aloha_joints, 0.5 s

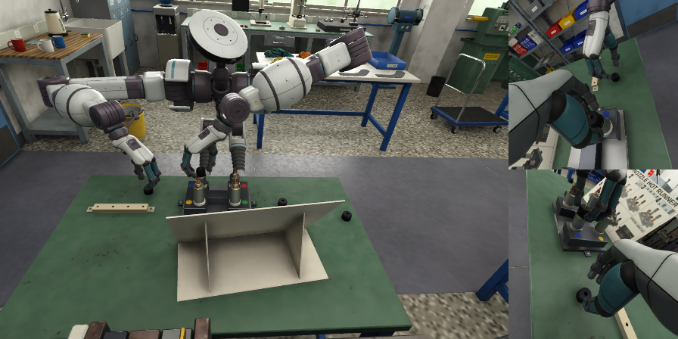R joints 126 80 -81 130 95 -59 0, 586 -260 65, 0 0 -100, 64 77 0, 39, tips 21 29 153, 34 88 155, 9 88 154. L joints 169 32 -123 122 107 -31 16, 603 -61 123, -1 0 -100, -42 91 0, 38, tips 21 -29 153, 34 -87 155, 9 -88 155. Torso joints 250. Base. Camera 1422 32 717, -81 9 -58, 7 100 6
[2.952, 0.566, -2.141, 2.133, 1.874, -0.541, 0.272, 0.32, 0.021, -0.029, 0.153, 0.034, -0.087, 0.155, 0.009, -0.088, 0.155, 2.192, 1.401, -1.406, 2.274, 1.651, -1.029, 0.005, 0.33, 0.021, 0.029, 0.153, 0.034, 0.088, 0.155, 0.009, 0.088, 0.154, 0.250, 0.000, 0.000, 0.000]

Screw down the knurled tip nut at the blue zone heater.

[2.906, 0.541, -2.017, 2.238, 1.345, -0.882, 1.256, 0.32, 0.021, -0.028, 0.153, 0.034, -0.087, 0.155, 0.009, -0.088, 0.155, 2.192, 1.400, -1.407, 2.274, 1.649, -1.029, 0.006, 0.33, 0.022, 0.028, 0.154, 0.034, 0.088, 0.154, 0.009, 0.088, 0.154, 0.250, 0.000, 0.000, 0.000]
